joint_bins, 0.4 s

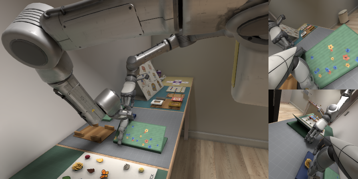R joints 73 51 -89 85 127 -50 -77, 625 -175 73, 0 1 -100, -25 97 1, 12, tips 16 30 123, 18 71 124, 7 47 80, -11 44 71. L joints 80 35 -122 91 -35 2 115, 528 -10 18, 1 -2 -100, -18 98 -2, 104, tips 9 11 133, 25 -111 135, 7 -111 135, -11 -111 132. Torso joints 785. Camera 97 542 426, 55 -79 -27, -83 -56 -4

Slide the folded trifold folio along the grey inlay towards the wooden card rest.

128 128 128 128 128 128 128 30 128 128 128 128 128 128 128 128 128 128 128 128 128 128 128 128 128 128 128 222 128 128 128 128 128 128 128 128 128 128 128 128 128
